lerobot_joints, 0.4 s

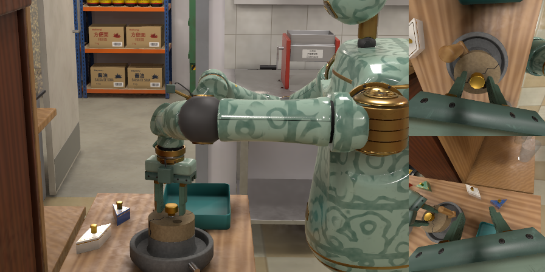R joints 38 48 -30 120 -152 87 -10, 514 -216 223, 59 35 -73, 52 -86 0, 55. L joints 94 3 -107 77 -112 88 -52, 463 -30 137, 0 0 -100, -98 18 0, 44. Torso joints 402. Base. Camera 233 1394 740, 10 -95 -28, -99 -11 0
{"right_j1.pos": 38.3, "right_j2.pos": 48.4, "right_j3.pos": -30.3, "right_j4.pos": 119.7, "right_j5.pos": -152.3, "right_j6.pos": 86.6, "right_j7.pos": -10.4, "right_grip.pos": 50, "left_j1.pos": 94.4, "left_j2.pos": 2.6, "left_j3.pos": -106.9, "left_j4.pos": 77.4, "left_j5.pos": -111.8, "left_j6.pos": 87.8, "left_j7.pos": -52.1, "left_grip.pos": 40, "t1.pos": 402.2, "forward.pos": 0.0, "left.pos": 0.0, "turn_left.pos": 0.0}

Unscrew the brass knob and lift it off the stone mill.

{"right_j1.pos": 38.4, "right_j2.pos": 48.5, "right_j3.pos": -30.3, "right_j4.pos": 119.8, "right_j5.pos": -152.3, "right_j6.pos": 86.7, "right_j7.pos": -10.4, "right_grip.pos": 50, "left_j1.pos": 92.2, "left_j2.pos": 3.3, "left_j3.pos": -103.4, "left_j4.pos": 77.5, "left_j5.pos": -116.1, "left_j6.pos": 91.5, "left_j7.pos": -21.9, "left_grip.pos": 20, "t1.pos": 401.3, "forward.pos": 0.1, "left.pos": 0.0, "turn_left.pos": 0.0}
